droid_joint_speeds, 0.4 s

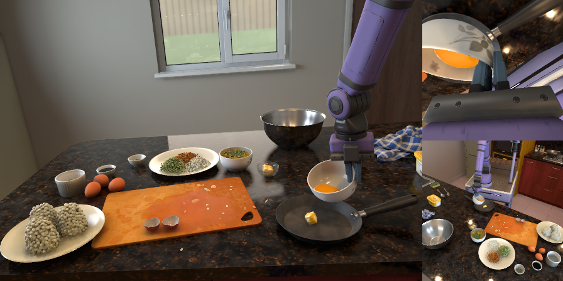R joints -15 19 -8 136 -5 30 49, 616 -38 130, -8 -10 -99, -61 -78 13, 7. Camera -23 462 510, 92 -21 -33, -25 -97 -7

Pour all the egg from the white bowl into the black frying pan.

[-0.10, -0.01, -0.11, 0.05, -0.16, -0.04, 0.16, 1.00]
